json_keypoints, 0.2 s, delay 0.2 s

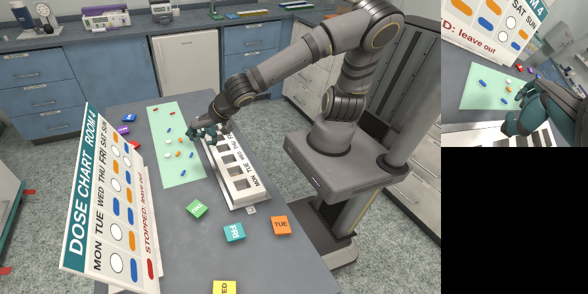R 502 -39 71, 0 0 -100, 80 -61 0, 16, tips 14 19 90, 14 60 92, 5 36 62. Base. Camera 607 486 536, -22 -71 -67, -95 31 -2
{"arm": {"points": [501.9, -38.2, 190.6, 487.5, -27.8, 70.5, 516.2, -49.7, 70.6], "thumb": [13.7, 19.3, 90.2], "index": [13.9, 59.9, 91.5], "middle": [4.8, 36.1, 61.7]}, "base": [0.0, 0.0, 0.000]}

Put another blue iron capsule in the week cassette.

{"arm": {"points": [537.7, -69.6, 162.4, 522.2, -58.5, 42.5, 552.2, -79.9, 42.3], "thumb": [13.6, 18.8, 90.1], "index": [13.9, 60.1, 91.6], "middle": [4.8, 36.5, 61.6]}}
